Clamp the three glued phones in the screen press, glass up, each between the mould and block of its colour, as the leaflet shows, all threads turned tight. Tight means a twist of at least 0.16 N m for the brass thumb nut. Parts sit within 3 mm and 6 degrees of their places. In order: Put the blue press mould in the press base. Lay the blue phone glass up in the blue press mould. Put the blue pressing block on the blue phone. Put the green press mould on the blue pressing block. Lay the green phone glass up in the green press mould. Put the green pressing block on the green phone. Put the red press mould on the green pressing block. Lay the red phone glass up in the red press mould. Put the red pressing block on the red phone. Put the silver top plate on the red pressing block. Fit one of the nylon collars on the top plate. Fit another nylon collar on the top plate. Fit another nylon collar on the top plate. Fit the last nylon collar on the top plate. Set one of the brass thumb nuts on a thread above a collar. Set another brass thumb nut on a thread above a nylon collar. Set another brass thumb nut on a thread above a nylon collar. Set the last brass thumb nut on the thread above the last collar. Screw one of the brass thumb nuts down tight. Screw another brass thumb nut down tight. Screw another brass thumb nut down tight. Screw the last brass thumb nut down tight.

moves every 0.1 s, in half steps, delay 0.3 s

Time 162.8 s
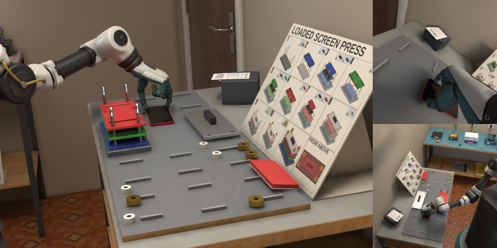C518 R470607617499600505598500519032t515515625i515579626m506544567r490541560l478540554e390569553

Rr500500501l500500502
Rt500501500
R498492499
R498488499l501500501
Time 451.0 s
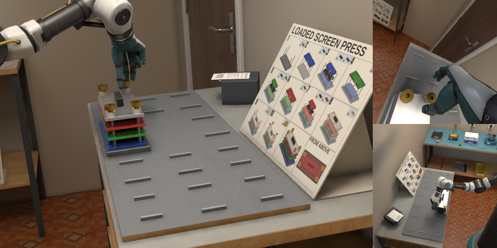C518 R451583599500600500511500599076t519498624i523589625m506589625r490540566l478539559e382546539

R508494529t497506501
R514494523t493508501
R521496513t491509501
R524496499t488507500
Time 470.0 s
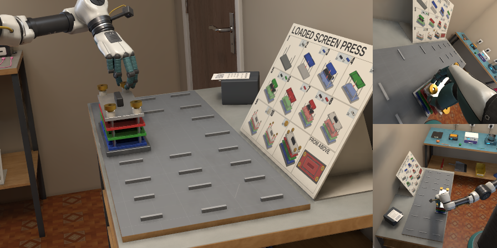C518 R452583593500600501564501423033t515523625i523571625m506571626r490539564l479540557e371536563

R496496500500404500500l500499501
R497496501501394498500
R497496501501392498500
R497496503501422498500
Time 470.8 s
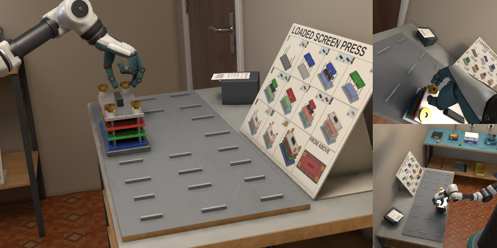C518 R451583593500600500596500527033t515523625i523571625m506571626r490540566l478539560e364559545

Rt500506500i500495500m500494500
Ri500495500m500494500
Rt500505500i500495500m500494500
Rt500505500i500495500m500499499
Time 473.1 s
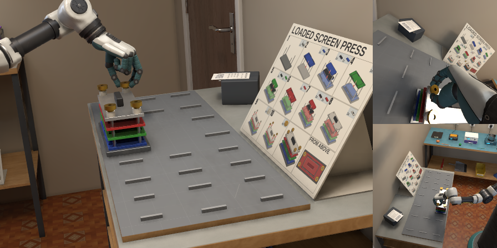C518 R451583594500600500600500492017t510531623i523561624m507566625r490541557l478541551e363556551

R498494495500522500500
R500494496500552500500t510528489i498490497
R499494497500550500500
R498494495498526499500t510526489i498492497m499483493
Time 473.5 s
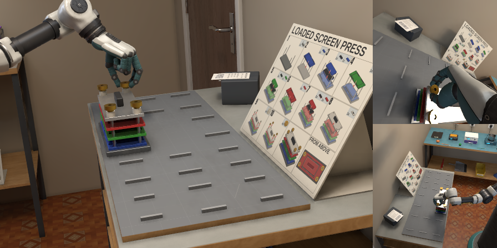C518 R451583594500600500599500490017t511532623i524561624m507566625r490543556l478541551e363556551

Rt510526490
Rt511525490i498493497
R496494494500504500500t511524491i498494498
R496496494499524502500m498484493
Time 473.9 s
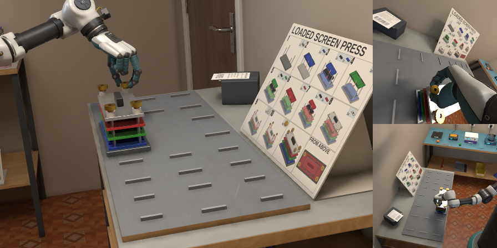C518 R452583594500600500593500464017t512531624i524560624m507566626r490543556l478541551e365551556

R498496495499552502500
R498496495500550500500
R496496494498528499500
Ri499494498m497481492
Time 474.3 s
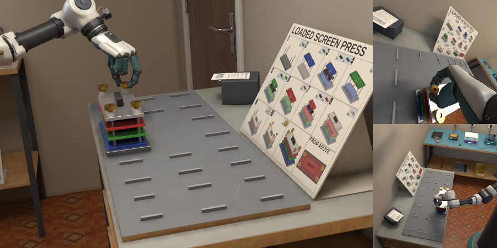C518 R452583594500600500591500458018t513531624i524561624m508567626r490543556l478541551e365550557

Rt500519492i499494498
Rt499517493i499495498m498483493
Rt500508497i499498499m500492497
Rt501500500i500501500m501501500
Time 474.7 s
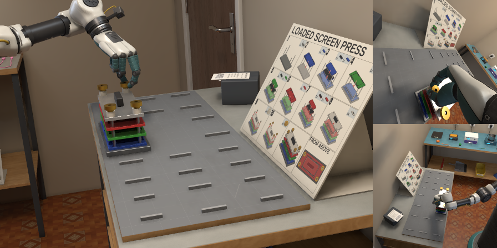C518 R453583595501600500579500439011t521536623i523558624m507567625r490543556l478541551e368544560

R490496492499502502500t500498500i500503500m501503500
Rt500496500i500504500m500504500
Rt497492500i500507500m499505499r500498502l500499502
Rt494490501i500508501m499503500r500498506l501498505
R496498499t492490501i500508501m499499500r500500505l500499504
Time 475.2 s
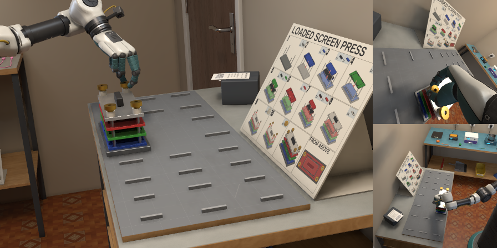C518 R452583594500600500579500439016t522534623i523561624m508569626r490543556l478541551e368544560

Rt496496501i500503501r500499503
Rt499500500r500500502l500500502
hold
R496496499500476500500t500501500r500500502
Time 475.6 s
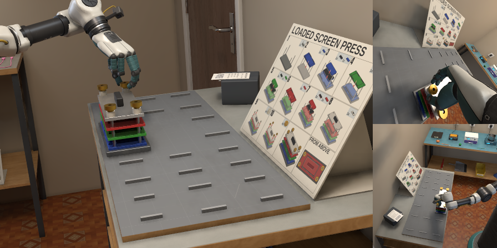C518 R452583593500600500579500438033t517523624i524570625m507572625r490541561l478540555e368544560

R495496496500442500500r500500502l500500502
R493498495500420500500
R495496496501412498500r500500502
R496496499501412498500l501500501
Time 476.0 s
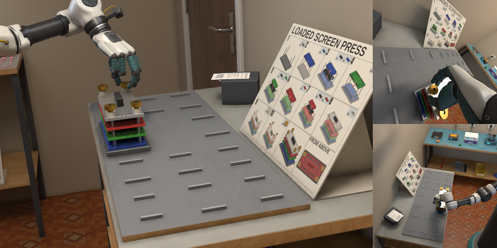C518 R452583594500600500582500443033t515523624i523571625m506571625r490541563l478540557e367545559

R495496502500412500500
R496496505500434500500
R497496503500468500500
R497496501500492500500
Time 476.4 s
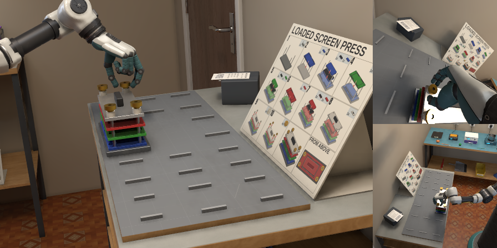C518 R451583593500600500600500501032t515523624i523571625m506571625r490541565l478540559e363557549

hold
hold
R496496499
Rt500506500i500495500m500495500
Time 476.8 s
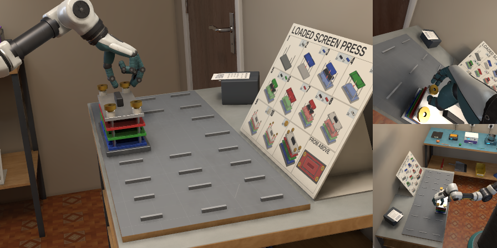C518 R451583594500600500595500531032t515523624i523571625m506571625r490541566l479540559e365559544

Rt500509500
Rt500504500i500495500m500495500
Rt500504500i500495500m500500499
Rt500506498i500497499m500496498
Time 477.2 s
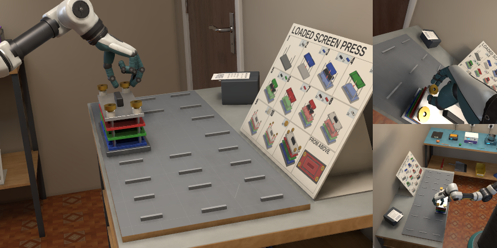C518 R451583593500600500595500531027t515526624i524568626m506568625r490541566l479540559e365559544

Rt501519494i499492497m499490496r500500498l500500498
Rt502523491i498490496m499487495r500500497
Rt502522492l501500497
Rr500500497
Rt503523492i499489497m500487496l501500498
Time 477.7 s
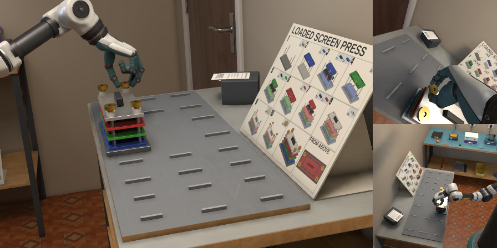C518 R451583593500600500595500531020t515531624i524564625m506567625r490541565l479540559e365559544

Rt503526490i498488496m500485495r499500497l500500498
Rt504529488i498486496m500484494l500500498
Rr500500497l500500498
Rt504531487i498486495m500484493l500501498
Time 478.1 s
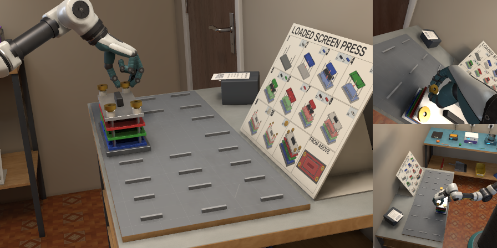C518 R451583593500600500595500531019t515531624i524563625m506566625r491541561l479540555e365560544

R497496501500506500500t503523491i498490496m500487495r500501497l500501498
R497496501500526500500t503521492i498492497m499488495
R497496501500546500500l500501499
R497496501500554500500t504524491i498490497m499487495r500501499l500501499
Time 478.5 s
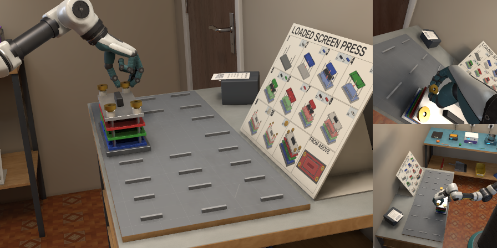C518 R451583593500600500595500530018t515531624i524562625m506566625r490540558l479540553e365559544

R498496499500552500500t507528489i498488496m500485494
R499496497498534499500t510531487i497487495m500483493r500502499
Rt513530487
Ri497489496
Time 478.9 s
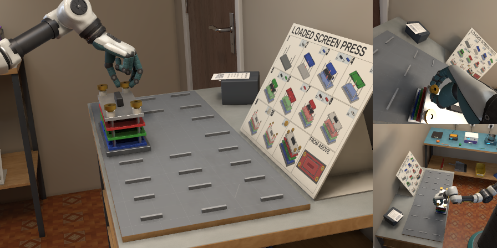C518 R451583594499600500600501499018t510532623i524562625m506567625r490542556l478542551e363557549

Rt515530488
R498496495500508500500
R500496496500534500500t514529488m499484493
R500496496500556500500t511527489i498489496
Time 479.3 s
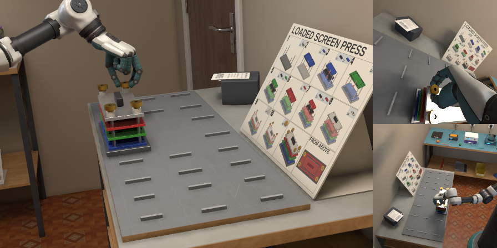C518 R451583594500600500599500490018t509531623i524562625m507567625r490543556l478542551e363556552

R499496493498542499500t504523490i498491497
Rt499518493m499483493
R492494488t494514495i498493498m499481493
Rt493509496m499487495
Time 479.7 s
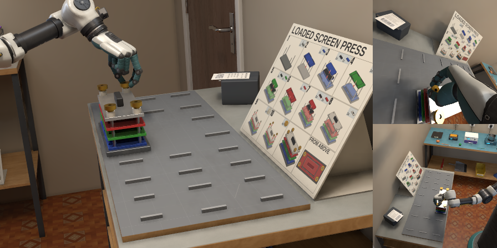C518 R452583595500600501594500465007t524541621i523558624m507566625r490543556l478542551e364552555

Rt494506498i499495498m499489496
R489496496t492495502i501502500m500499499r499499502l500499501
R493496497499500502500t490478506i502513502m500511501r500499504l501499503
Rt489468507i501518502m500517502r500498509l501498507
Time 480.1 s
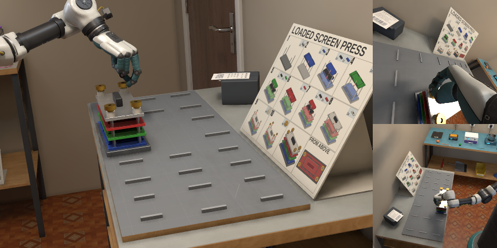C518 R452583594500600500593500462000t525550618i522555623m506558623r490543556l478542551e365551556

Rt488465506i501516501m500516502r500499505l500499505
Rt487464504
Rt485468501m500503500r500500502l500500502
Rt492484499
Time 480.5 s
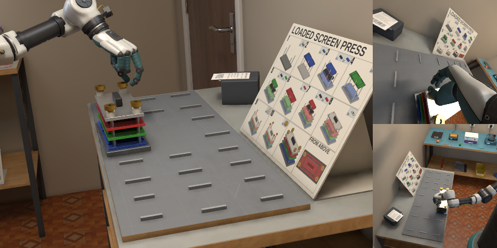C518 R453582594501600501592499462018t524539621i523571625m506572625r490541562l479540556e365550556

Rt501503500
Rt504510501r500499501l501500501
Rt504510501r500499501
hold
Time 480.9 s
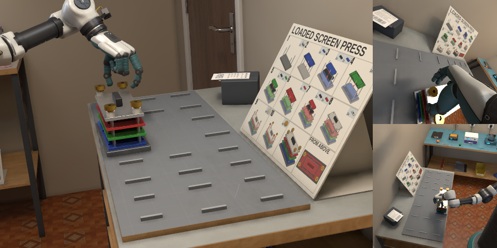C518 R451583593500600500592500462056t510506623i524577625m506577625r490541565l478540559e365551556

hold
hold
hold
hold
R497490501
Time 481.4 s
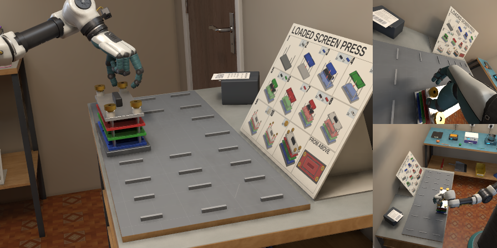C518 R452583594500600500593500462045t515517625i524577625m506577625r490540566l479539559e365551556

R496474500
R496460500
R496460499
R498468499
R498480499
hold
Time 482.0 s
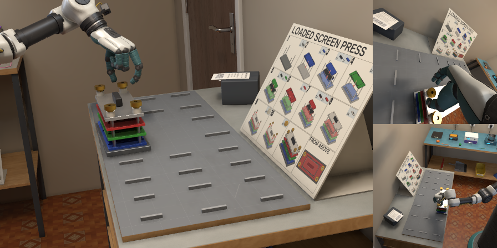C518 R452579594500600500593500462045t515517625i524577625m506577625r490540566l479539559e365550557

hold
hold
hold
hold
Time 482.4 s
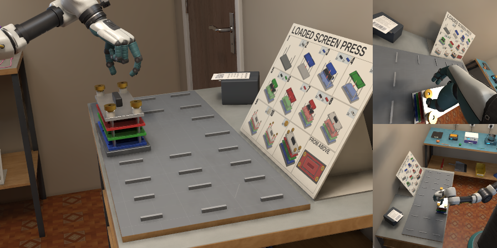C518 R452575594500600500593500462045t515517625i524577625m506577625r490540566l479539559e366549557

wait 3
R497498501
hold
hold
R497494501t500499500i500502500m500501500
R497482501t500493500i500508500m500507500
R494468500500498500500
R480448496500492500500
R458438492500484500500
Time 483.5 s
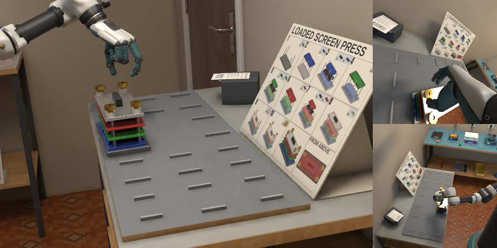C518 R452575594500600500593500462046t515517625i524577625m506577625r490540566l479539559e366549557

R429450484500470500500m500501500
R408468478500460500500
R398480476500456500500
R404482476498458499500
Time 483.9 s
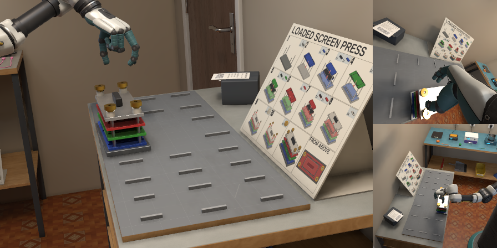C518 R448566593500600500595500468059t515510625i524584625m506584625r490540566l479539559e365549558

R429486484498468499500
R454490490499480502500
R477494497499490502500
hold
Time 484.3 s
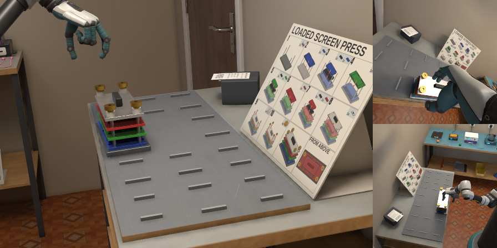C518 R429561588500600501600500497060t515510625i524584625m506584625r490540566l479539559e350561555

hold
hold
R496496500
hold
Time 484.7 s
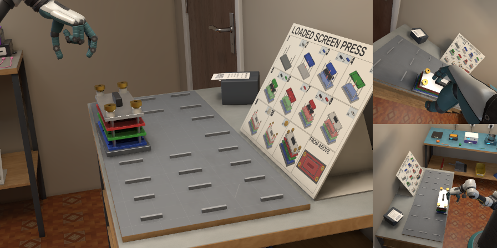C518 R423560587500600500600500507060t515510625i524584625m506584625r490540566l479539559e346562555

hold
hold
hold
hold
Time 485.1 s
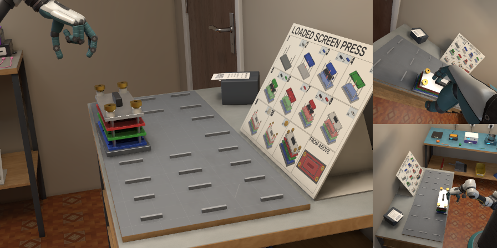C518 R423560587500600500600500507060t515510625i524584625m506584625r490540566l479539559e346562555

hold
hold
hold
hold
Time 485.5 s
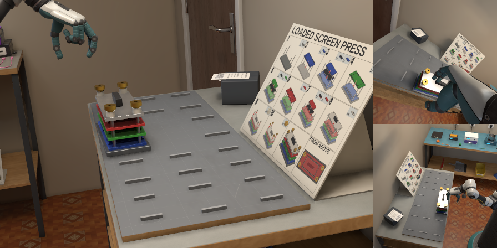C518 R423560587500600500600500507060t515510625i524584625m506584625r490540566l479539559e346562555

hold
hold
hold
hold
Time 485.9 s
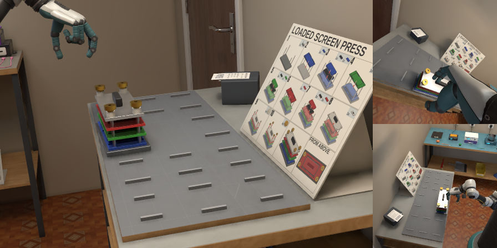C518 R423560587500600500600500507060t515510625i524584625m506584625r490540566l479539559e346562555

done
